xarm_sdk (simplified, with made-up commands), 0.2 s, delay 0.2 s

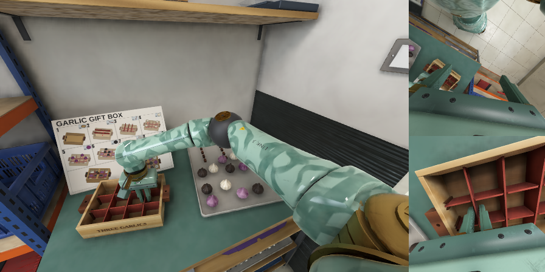R 580 -130 40, 1 -1 -100, 51 86 -1, 13. L 311 155 417, 0 0 -100, 0 100 0, 110. Base. Head -40 32. Camera 160 -58 534, 65 -55 -53, -65 -76 0
right.set_servo_cartesian([580.0, -130.2, 40.2, -179.7, 0.7, 149.2])
right.set_gripper_position(99)
left.set_servo_cartesian([310.7, 155.4, 417.0, -179.9, -0.1, -179.9])
left.set_gripper_position(850)
base.move(0.0, 0.0, 0.0)
head.move(-40.2, 31.8)

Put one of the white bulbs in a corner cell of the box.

right.set_servo_cartesian([575.6, -136.0, 73.0, -180.0, 1.1, 149.2])
left.set_servo_cartesian([310.7, 155.3, 416.9, -179.9, -0.1, -179.9])
